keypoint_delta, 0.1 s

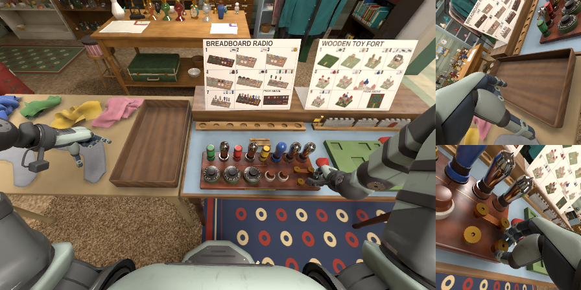R 377 582 261, -1 100 0, 42 1 91, 17, tips 13 24 104, 20 55 105, 5 53 105, -8 34 48. L -374 421 283, 0 100 0, -52 0 -86, 61, tips 12 11 103, 13 -89 104, 5 -36 62, -9 -34 55. Base. Camera 1396, 0 80 59, 100 0 0

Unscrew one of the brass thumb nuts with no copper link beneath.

R500500501513500513487500489t501517495i498491497m500493498r500501499 L500500500497500497502500504t500500500i500499500m500500500r500500500 B500500500
